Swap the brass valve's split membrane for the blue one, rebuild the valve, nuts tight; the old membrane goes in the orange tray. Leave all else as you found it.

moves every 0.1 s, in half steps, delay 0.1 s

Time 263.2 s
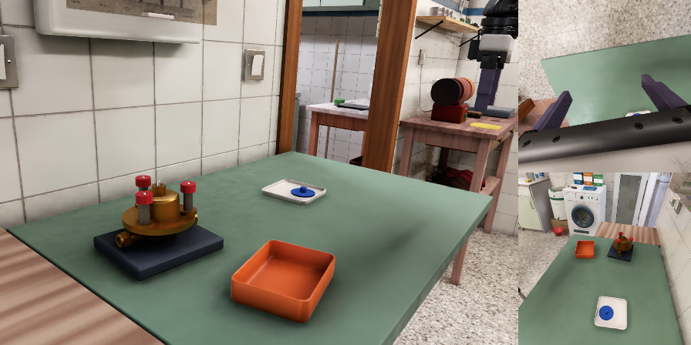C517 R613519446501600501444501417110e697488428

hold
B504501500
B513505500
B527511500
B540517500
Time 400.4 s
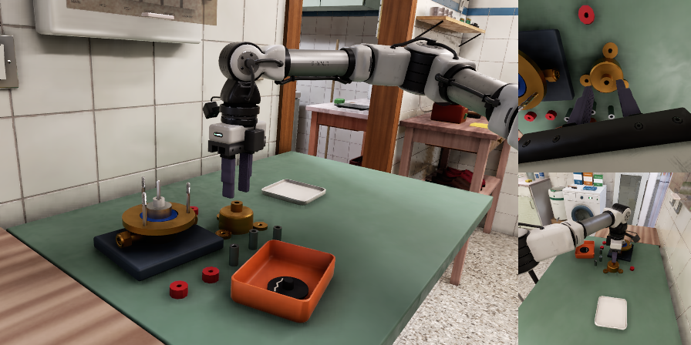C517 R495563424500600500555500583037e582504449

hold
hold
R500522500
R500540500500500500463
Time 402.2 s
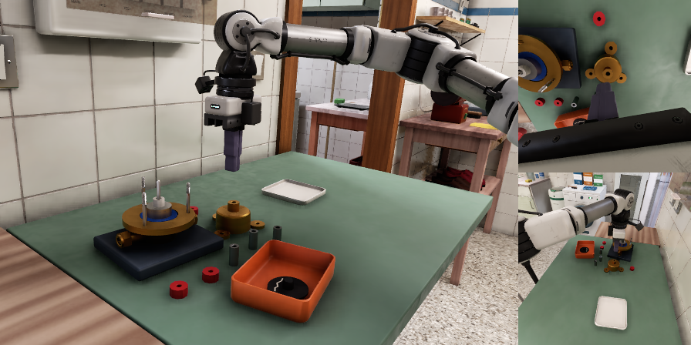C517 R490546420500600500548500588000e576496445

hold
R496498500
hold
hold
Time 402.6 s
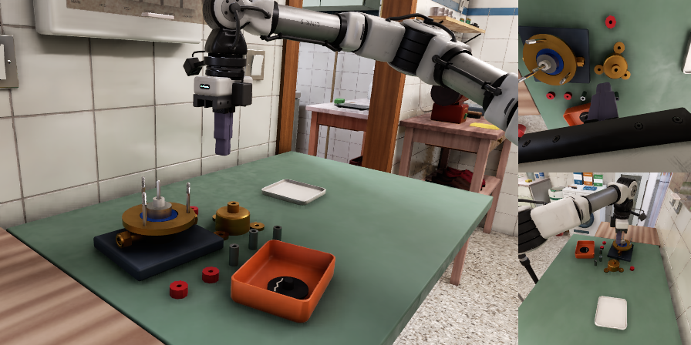C517 R488542418500600500547500588000e574494444

hold
R512540509500502500537
R523582517500504500500
R529612524500506500500
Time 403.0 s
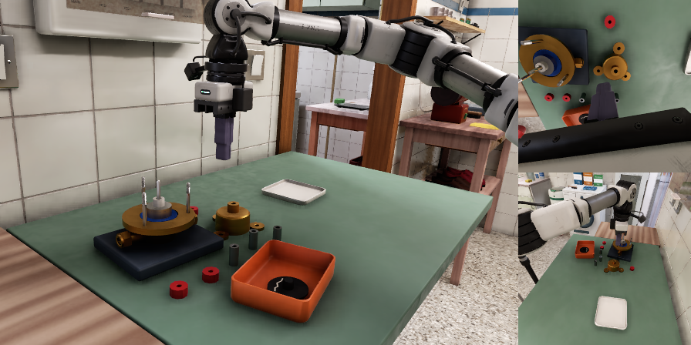C517 R490550420500600500549500587000e576497446

R525608521500506500500
R517586513
R508560504500502500500
R502532500
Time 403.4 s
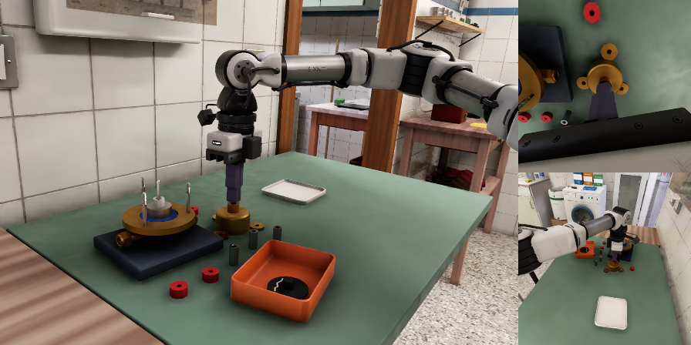C517 R494566423500600500551500586000e580505449

R502526502
R500526502500500500484
R500526502498500500500
R500526500
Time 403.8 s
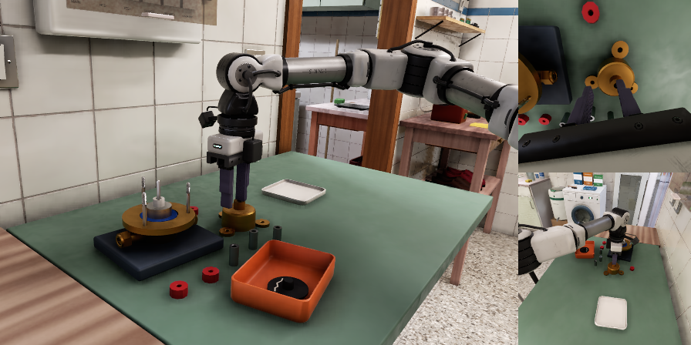C517 R494566423500600501551499586037e580504449

hold
hold
hold
hold
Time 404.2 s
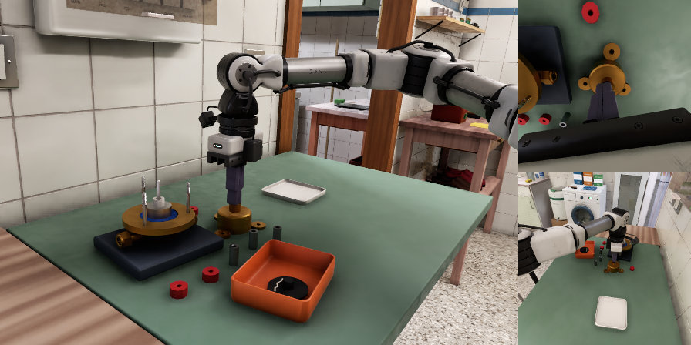C517 R494566423500600500551500586000e580505449

hold
R500504500498500500537
R500484500
R500480498
R500482498500500500500
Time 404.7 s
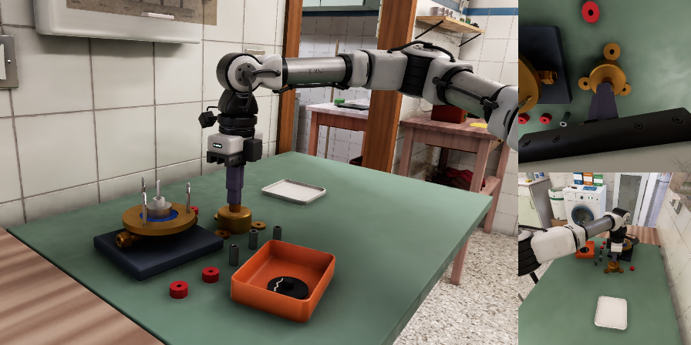C517 R494565423500600500551500586002e580504449

hold
hold
hold
hold
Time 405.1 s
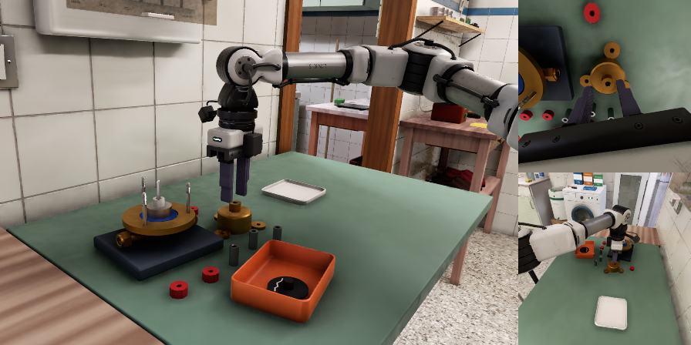C517 R494564423500600500551500586037e580503449

hold
hold
R502504506
R504508508
R504522508
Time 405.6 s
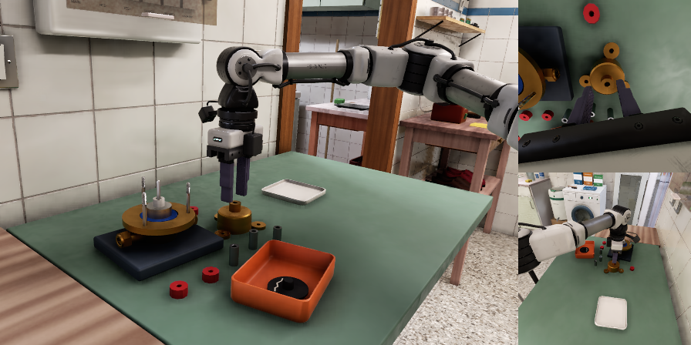C517 R494564424500600500551500586037e581504449

R502534502500500500463
R502530500
R500516500
R500506500
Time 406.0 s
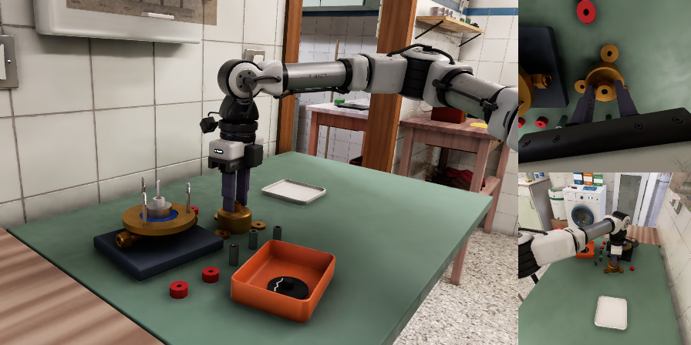C517 R494569424500600500551500586020e581506449

hold
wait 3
R500478500
R498450500500496500500
R492416496500494500500
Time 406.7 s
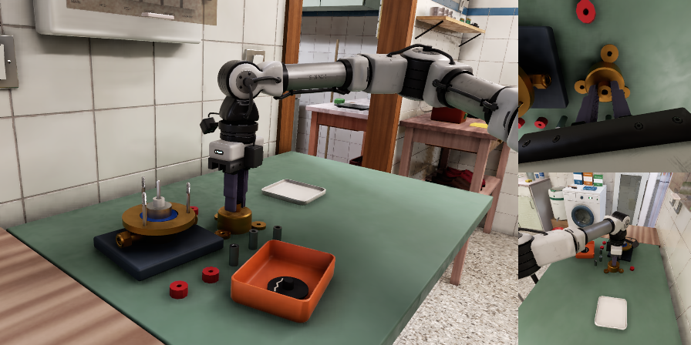C517 R494567424500600500551500586020e581504449

R487398489500492500500
R475396479500492500500
R464404468500492500500
R450416457502492500500
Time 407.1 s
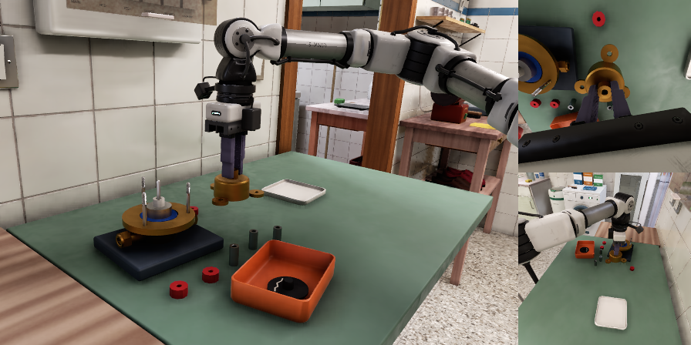C517 R491548421500600499546500589020e576495445

R443426449502494502500
R435438442500494502500
R430450438500492500500
R426470436500492500500
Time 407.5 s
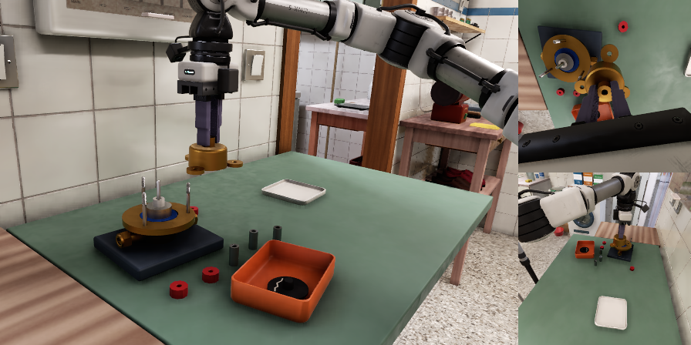C517 R479534411500600500542500591020e562489436

R428492436500492500500
R445518451500492502500
R464536468500492502500
R485530487
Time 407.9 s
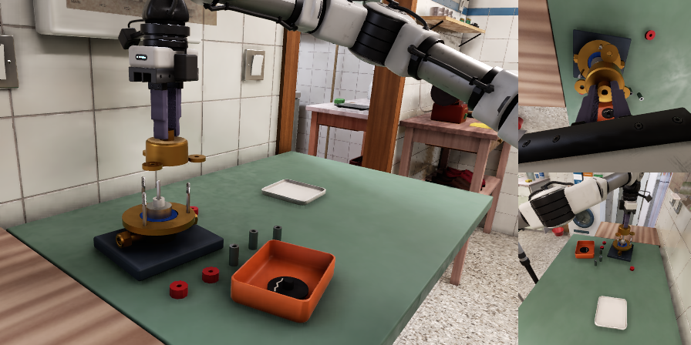C517 R466534399500600500537500593020e550491428

hold
hold
hold
hold
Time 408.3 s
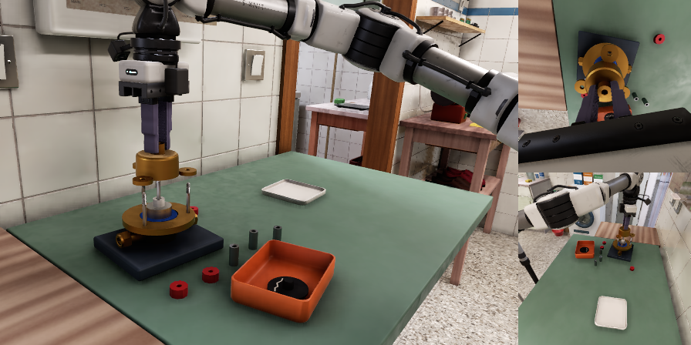C517 R465537398500600500535500593020e549492428

R500504502
R502510502
R502522502
R502530500
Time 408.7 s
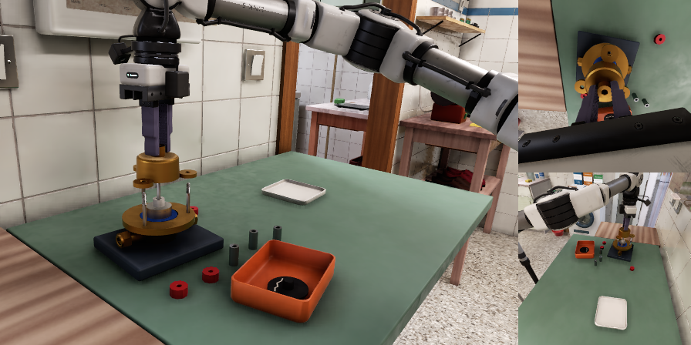C517 R465539399500600500536501593020e550493428

R500524500
hold
hold
hold
R502522498
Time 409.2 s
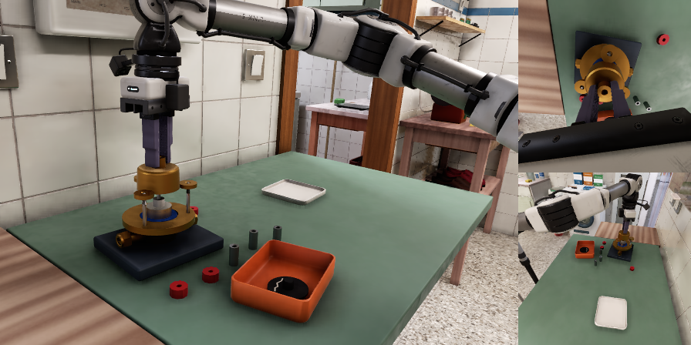C517 R465542399500600500536500593020e550495429

R502544498
R500552500
R500540502
R502528500
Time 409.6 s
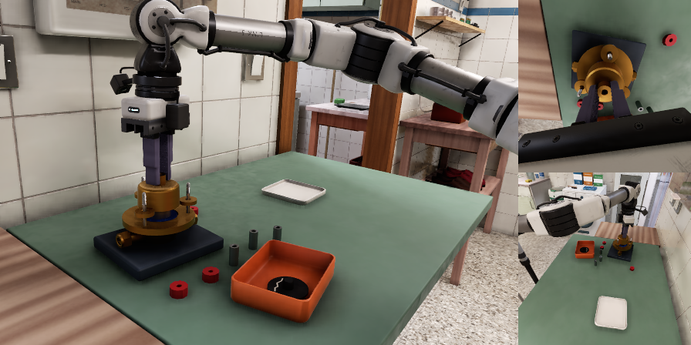C517 R465551399500600500536500593020e550499430

R502518500
R500508500
hold
hold
R500502500500500500517
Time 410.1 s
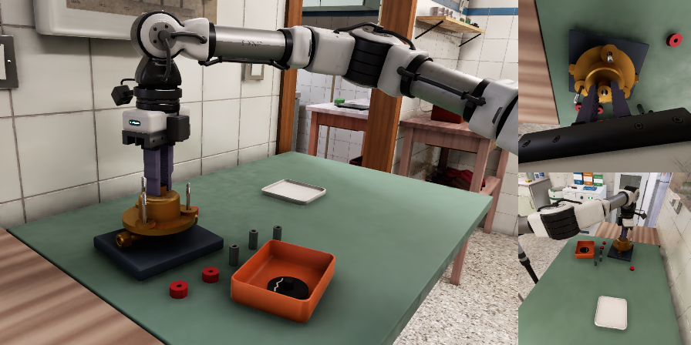C517 R465554399500600500536500593020e550500431

hold
hold
hold
hold
